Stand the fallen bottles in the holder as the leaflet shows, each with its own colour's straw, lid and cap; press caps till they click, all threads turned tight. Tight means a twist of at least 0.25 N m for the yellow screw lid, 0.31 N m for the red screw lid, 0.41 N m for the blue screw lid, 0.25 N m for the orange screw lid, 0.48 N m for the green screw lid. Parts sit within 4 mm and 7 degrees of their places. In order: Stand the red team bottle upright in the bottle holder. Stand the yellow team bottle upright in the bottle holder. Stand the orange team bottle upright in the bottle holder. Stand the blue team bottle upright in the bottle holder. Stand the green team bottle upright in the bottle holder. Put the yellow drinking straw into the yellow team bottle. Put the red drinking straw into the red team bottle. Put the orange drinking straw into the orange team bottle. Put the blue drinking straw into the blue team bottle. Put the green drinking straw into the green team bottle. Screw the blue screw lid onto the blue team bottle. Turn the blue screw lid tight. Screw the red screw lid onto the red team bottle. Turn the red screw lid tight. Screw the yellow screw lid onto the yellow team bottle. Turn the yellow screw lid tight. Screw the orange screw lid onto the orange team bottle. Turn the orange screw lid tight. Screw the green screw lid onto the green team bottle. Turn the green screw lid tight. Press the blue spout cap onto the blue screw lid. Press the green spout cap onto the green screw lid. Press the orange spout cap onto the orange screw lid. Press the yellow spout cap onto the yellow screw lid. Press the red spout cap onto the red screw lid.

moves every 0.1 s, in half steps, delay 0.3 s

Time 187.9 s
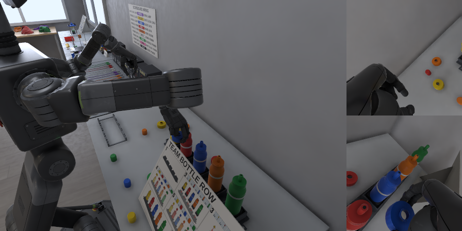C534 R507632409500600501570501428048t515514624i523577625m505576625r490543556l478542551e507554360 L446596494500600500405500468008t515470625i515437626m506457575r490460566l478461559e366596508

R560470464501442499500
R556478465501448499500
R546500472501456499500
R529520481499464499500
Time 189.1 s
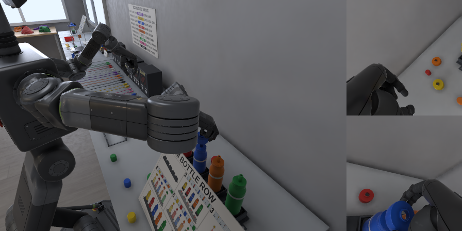C534 R529626399500600502600500497048t515514624i523577625m506576625r490543556l478542551e500553323 L447596493500600500405500468008t515470625i515437626m506457575r490460566l478461559e366596508

R497510506497500500500
R499526504
R497540503
R497542500499500499500
R497536500
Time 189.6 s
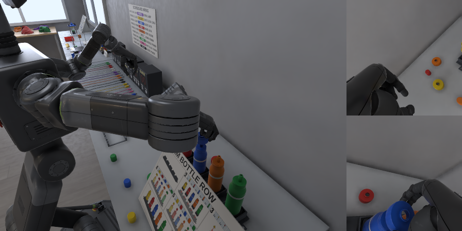C534 R529627399501600501600499497048t514514624i523577625m507576625r490543556l478542551e501553324 L447595493500600500405500468008t515470625i515437626m506457575r490460566l478461559e366596508

R497528500
R497522500500504500500
R497512500500524500500
R497504500500548500500t504539489
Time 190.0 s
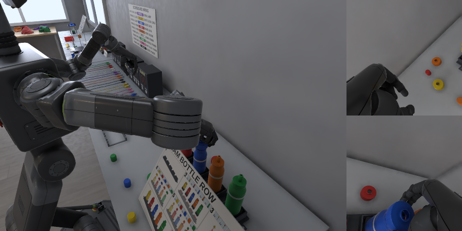C534 R529635400501600500600499497048t514514624i523577625m507576625r490543556l478542551e502556328 L447596493500600500405500468008t515470625i515437626m506457575r490460566l478461559e366596508

R497498500500580500500
R499500499500602500500e518504587
R497500500500614500500
R497500500500616500500t506540489m499481494
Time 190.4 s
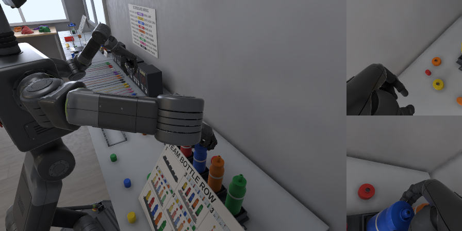C534 R529639400501600500598500482048t513514624i523576625m507576625r490543556l478542551e504557333 L447595493500600500405500468008t515470625i515437626m506457575r490460566l478461559e366596508

R496500499499618501500
R496500499499618501500
R496500499499620501500
R497500497500618500500e499510541
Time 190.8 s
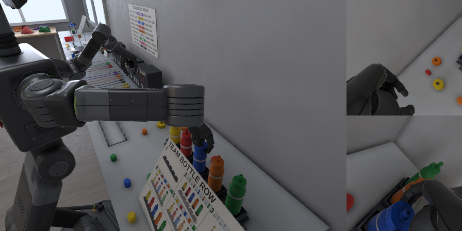C534 R529639400501600500561500421048t514514624i523576625m506576625r490543556l478542551e507559348 L446596494500600500405500468008t515470625i515437626m506457575r490460566l478461559e366596508

R499500499500616500500
R500500500500618500500e497508517
R499500499501618501500
R499500499501618501500
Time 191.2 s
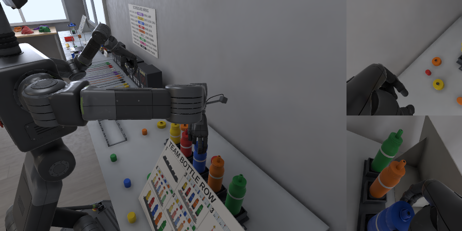C534 R529639400500600499486499401048t514514624i523577625m506576625r490543556l478542551e507563358 L447596493500600500405500468008t515470625i515437626m506457575r490460566l478461559e366596508

R499500499500616500500
R499500499501616499500
R500500497501618499500
R500500497503620500500
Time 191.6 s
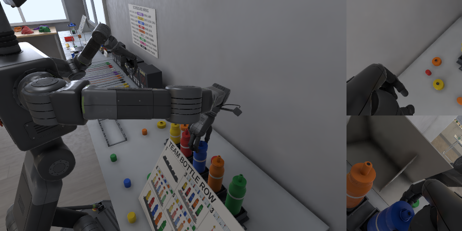C534 R528639400499600499419499441048t514514624i523577625m506576625r490543556l478542551e507566359 L447596494500600500405500468008t515470625i515437626m506457575r490460566l478461559e366596508

R501500499503620500500
R501500499501618499500
R501500499500618500500
R500500497501616499500
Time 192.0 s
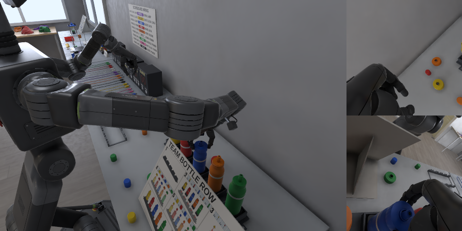C534 R528639400499600500401499516048t514514624i523577625m506576625r490543556l478542551e506568346 L446596493500600500405500468008t515470625i515437626m506457575r490460566l478461559e366596508

R500500497501612499500
R500500497501608499500
R499500499501594499500
R499500499501580499500
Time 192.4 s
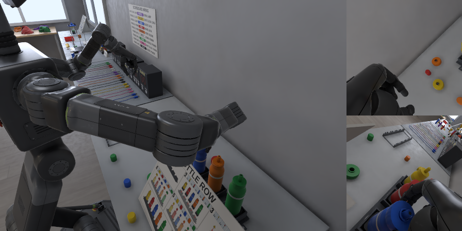C534 R529639400499600500441500581048t515514624i523577625m506576625r490543556l478542551e502566326 L447595493500600500405500468008t515470625i515437626m506457575r490460566l478461559e366596508

R499500499501570499500
R499500499501560499500
R497500500501538499500
hold
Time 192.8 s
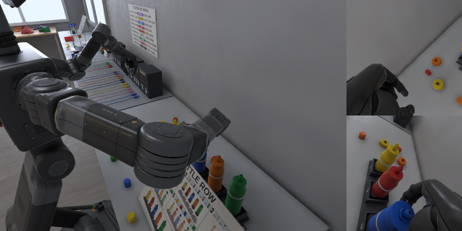C534 R529639400499600500503500600048t515514624i523577625m506576625r490543556l478542551e495564313 L446595493500600500405500468008t515470625i515437626m506457575r490460566l478461559e366596508

hold
hold
R497500497499498499500t503529494i499485497m500486496
Rt501509499i500496499m500496499
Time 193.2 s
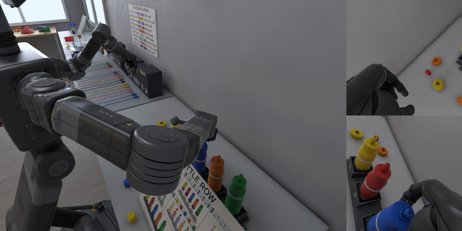C534 R529640400499600501531499595048t515514624i523577625m506576625r490543556l478542551e494563310 L446595493500600500405500468008t515470625i515437626m506457575r490460566l478461559e366596508

R497500497499496499500t500499500i500501500m500501500
R496500499499496499500t500499500i499501500m500501500
R496498499499492499500t500498500i499501500m500501500
R496498499499484499500t500498500i500502500m500502500
R499498499499466499500t500494500i500506500m500506500r500499502l500499501
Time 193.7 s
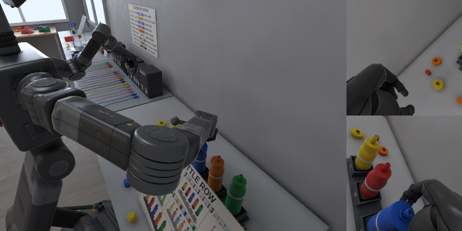C534 R529640400500600501530499596052t516512624i524579625m506577625r490543556l478542551e494563310 L447596493500600500405500468008t515470625i515437626m506457575r490460566l478461559e366596508

R497498500499448499500t499496500i501507500m500507500r500498504l501498503
R497498500500430500500t499499500i500504500m500504500r500499503l501498506
R497496503500416500500r500499506
R499496501500404500500t500502500i500498500
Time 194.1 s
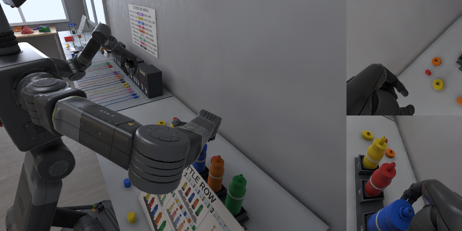C534 R529640399500600500515500599060t516508624i523583625m506582625r490542557l478541552e494563311 L447595493500600500405500468008t515470625i515437626m506457575r490460566l478461559e366596508

R497496503500394500500l500500502
R499498501500388500500r500500502l500500502e535512593
R497498500500384500500r500500502
R497496500500384500500
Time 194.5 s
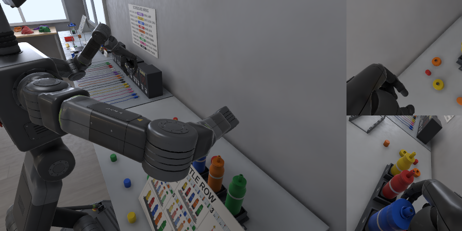C534 R529640399500600500458501591062t515508624i523585625m506585625r490541563l479540557e498565319 L447595493500600500405500468008t515470625i515437626m506457575r490460566l478461559e366596508

R497498500499386499500r500499501
R497498500499386499500
R499498499497386497500
R499498499497384497500
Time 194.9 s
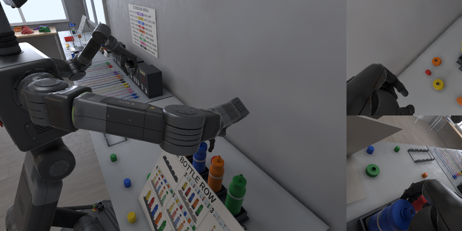C534 R529640400500600501407499536061t515509624i523584625m506584625r490541565l478540559e505568337 L447596493500600500405500468008t515470625i515437626m506457575r490460566l478461559e366596508

R499498499497384497500e502484564
R499496499497384497500
R499496499497384497500
R500498500497386497500
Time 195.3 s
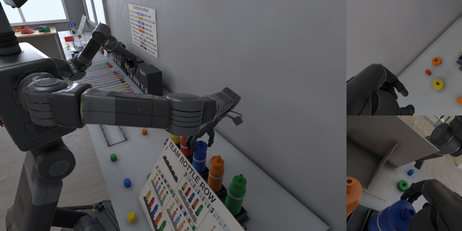C534 R529640400500600501408500460061t515509624i523584625m506584625r490540566l478540559e507569354 L447596493500600500405500468008t515470625i515437626m506457575r490460566l478461559e366596508

R500498500499386499500
R499498499499386499500
R499496499500386500500
R499498499500386500500
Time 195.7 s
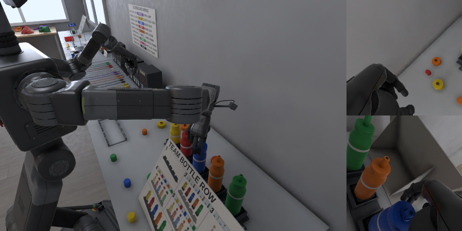C534 R529640400500600500463500407061t515509624i523584625m506584625r490540566l478540559e507565360 L447596493500600500405500468008t515470625i515437626m506457575r490460566l478461559e366596508

R499498499500386500500
R497498500500388500500
R497496500500388500500
R499496499501388499500
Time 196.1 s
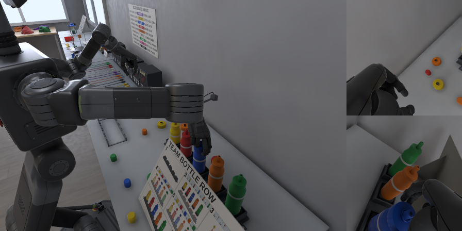C534 R529640400500600500539500408061t515509624i523584625m506584625r490540566l478540559e507561354 L447596493500600500405500468008t515470625i515437626m506457575r490460566l478461559e366596508

R499498499501386499500
R496498499500386500500
R497498500500386500500
R499498499500388500500
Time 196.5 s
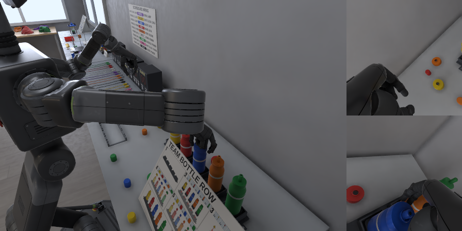C534 R529640400500600500592500462061t515509624i523584625m506584625r490540566l478540559e506558340 L447596493500600500405500468008t515470625i515437626m506457575r490460566l478461559e366596508

R499498499501394499500
R499496499503410500500
R501494499503448500500
R503496500503482500500
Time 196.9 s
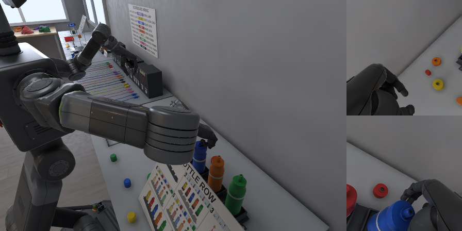C534 R529640400500600499593501537061t515509624i523584625m506584625r490540566l478540559e500558321 L447595493500600500405500468008t515470625i515437626m506457575r490460566l478461559e366596508

hold
R499498501
hold
hold
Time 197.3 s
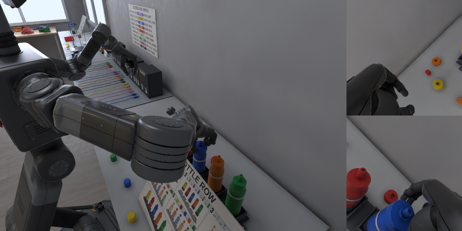C534 R529640400500600500576500565061t515509624i523584625m506584625r490540566l478540559e495559313 L447595493500600500405500468008t515470625i515437626m506457575r490460566l478461559e366596508

hold
R496498499
hold
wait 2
R497496500500502500500t500505500i500496500m500496500
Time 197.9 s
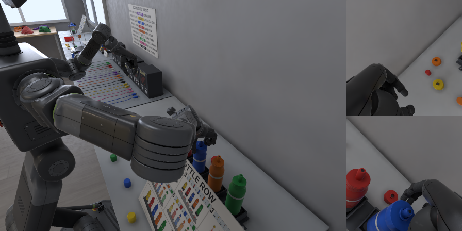C534 R529640400500600500577500564061t515509624i523584625m506584625r490540566l478540559e495559313 L447596493500600500405500468008t515470625i515437626m506457575r490460566l478461559e366596508

R497496500500504500500i500495500m500495500
R497496500500508500500t500505500i500495500m500495500e501508501
R497498500499510499500t500504500i500495500m500495500e501510501 Le501502499
R497498500499522499500t500499500i500501500m500495500
R497498500500538500500t501500500i500499500m501500500
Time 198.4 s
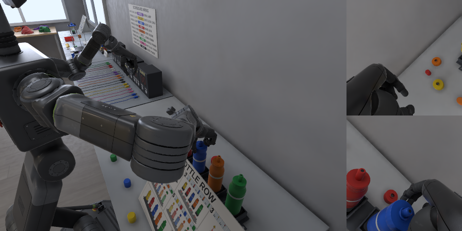C534 R529640400500600500578500563054t515512624i523581625m506581625r490540566l478540559e495559313 L447595493500600500405500468008t515470625i515437626m506457575r490460566l478461559e366596508

R496500501500568500500t501515498i499493499m500494498r500501499l501500499
R496498501500596500500t503531494i499485498m500488496r500500497l500500498
R497496503500614500500t504539489i498481496m499482494l501500497e541504595
R497496503499620499500i498481496r500500497
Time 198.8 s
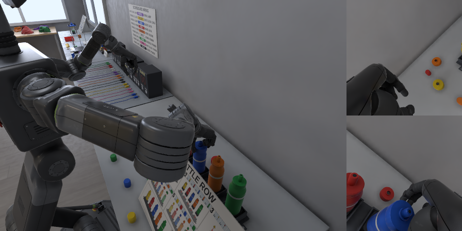C534 R529640399500600500588500547052t515512624i524580625m506578625r490540566l478540559e496560314 L447595493500600500405500468008t515470625i515437626m506457575r490460566l478461559e366596508

R499496501499620499500t505538489i498478496m499480494r500500497l501501498
R499498501499618499500r500500497l500500498e524502607
R497498500499618499500r500500497l500500498
R497496500497620500500
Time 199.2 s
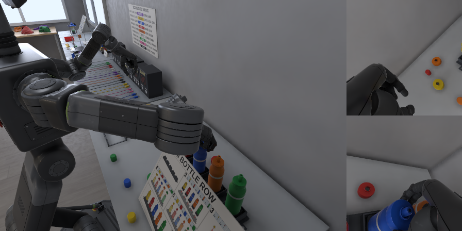C534 R529640400500600500596500473048t514516624i524579625m506577625r491540562l479540556e503561330 L447596493500600500405500468008t515470625i515437626m506457575r490460566l478461559e366597508

R497498500499620501500t506539488i498480495r499501497l500501498
R499498499499620501500e503502569
R499498499500620500500e501492559
R500498500499618499500r500501499l500501498e498488545
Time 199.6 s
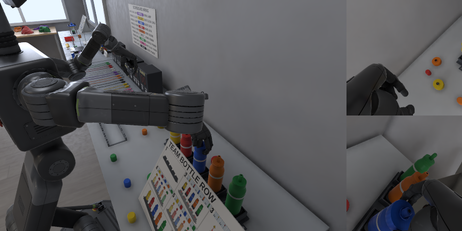C534 R529640400500600500548500412047t514515624i524578626m506576625r491540559l479540554e507563348 L447596493500600500405500468008t515470625i515437626m506457575r490460566l478461559e366596508

R499498499500618500500
R499498499500620500500
R500498497500620500500r500502499
R500498497500618500500e501514479
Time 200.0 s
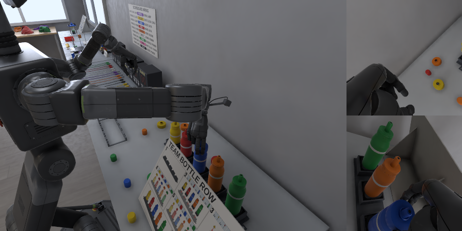C534 R529640400500600500470500405047t514515624i524578625m506576625r490541557l478541551e507563359 L447595494500600500405500468008t515470625i515437626m506457575r490460566l478461559e366596508

R500498497501618499500
R497498497501618499500
R497498497503620500500
R499498499503620500500
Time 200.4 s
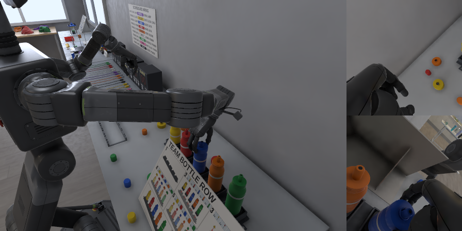C534 R529640400500600499410500456047t514515624i524578625m506576625r490543556l478542551e507567358 L447596493500600500405500468008t515470625i515437626m506457575r490460566l478461559e366597508

R500498497501620499500
R499498499501614499500
R497498497503586500500
R499498499503554500500
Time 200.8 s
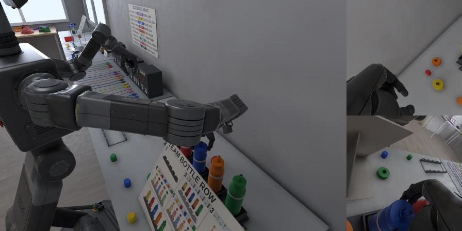C534 R529640400500600499406500534047t514515624i524578625m506576625r490543556l478542551e506568344 L447595493500600500405500468008t515470625i515437626m506457575r490460566l478461559e366597508

R497498500501534499500
R497498500501528499500
R497498500501526499500
R499498499500528500500
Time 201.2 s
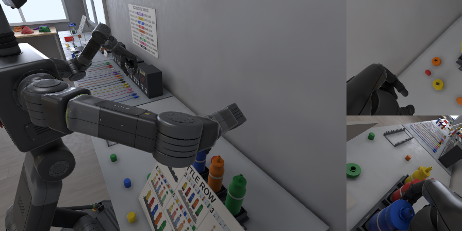C534 R529640400499600500436500577047t514515624i524578625m506576625r490543556l478542551e502567328 L447595493500600500405500468008t515470625i515437626m506457575r490460566l478461559e366597508

R497496500500528500500
R497496500501528499500
R497496500501528499500t508539488
R497496500500528500500
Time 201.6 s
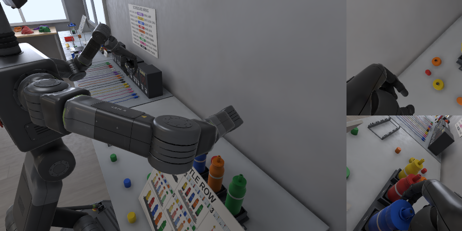C534 R529641400500600500451500587047t513515624i524578625m506577625r490543556l478542551e501566323 L447596493500600500405500468008t515470625i515437626m506457575r490460566l478461559e366597508

R497496500500522500500
R497496500500516500500t511539488i497480496
R499496499501512499500
R499496499500510500500t514539488
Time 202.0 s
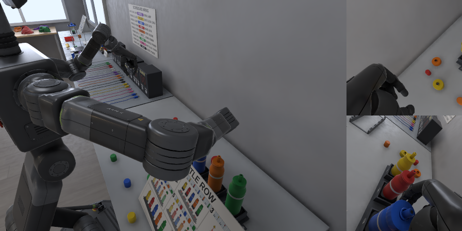C534 R529641400500600500467500595047t510515624i525577625m506577625r490543556l478542551e499566319 L447596493500600500405500468008t515470625i515437626m506457575r490460566l478461559e366597508

R497496500500512500500
R497496500500512500500
R497498500500498500500t515540488
hold
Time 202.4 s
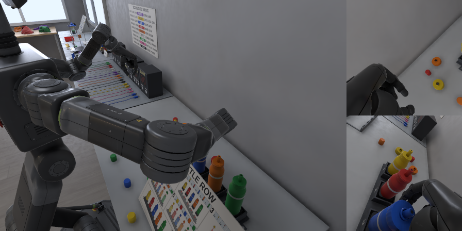C534 R529641400499600500473500596047t510515624i525577625m506577625r490543556l478542551e498565318 L447596493500600500405500468008t515470625i515437626m506457575r490460566l478461559e366597508

Rt516540487
hold
hold
R496496499500502500500t509523496i498488498m499489497
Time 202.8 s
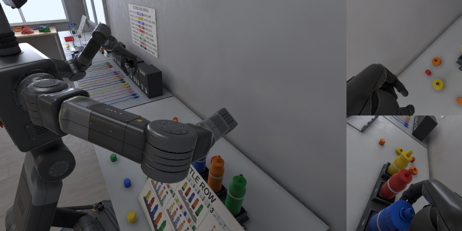C534 R529641400499600500472500596047t511515624i525577625m506577625r490543556l478542551e498565318 L447596493500600500405500468008t515470625i515437626m506457575r490460566l478461559e366597508

Rt501502500i500499500m500499500
Rt500499500i500501500m500501500
Rt501499500i500502500m500501500
Rt501499500i500502500m500502500
R497496500501500499500t501498500i500502500m500502500
Rt502493500i500507500m500507500r500499502l500499501
Rt503495500i499505500r500498506l501498505
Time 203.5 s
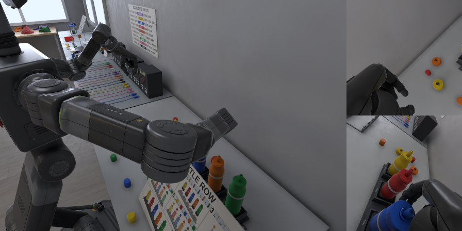C534 R529640400499600500472500596052t510513624i525579625m506579625r490543556l478542551e498565318 L447596493500600500405500468008t515470625i515437626m506457575r490460566l478461559e366597508

Rt503498500i499502500m500504500r500499505l500499504
R497480503499498499500t502497500i499504500m500505500r500499503l500500504
R496446507497496497500t501492500i500509500m500510500r500500502l500499504
R492422528496486493500m500508500r500500502
